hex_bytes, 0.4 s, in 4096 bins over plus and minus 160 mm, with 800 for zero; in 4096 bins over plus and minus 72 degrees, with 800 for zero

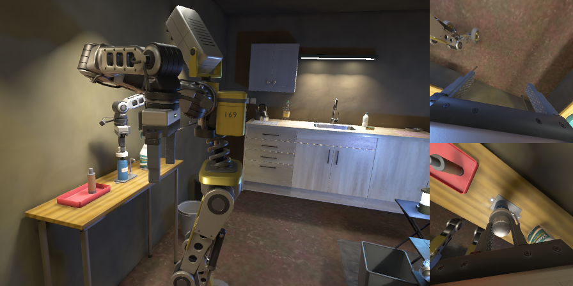R -457 347 1326, 0 100 0, -49 0 87, 33. L -99 174 531, 0 100 0, -8 0 -100, 110. Base. Camera 517, 1 22 98, 100 -4 0

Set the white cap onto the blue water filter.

7FE8068887FB8067FCFD0800800800800800800000800800800
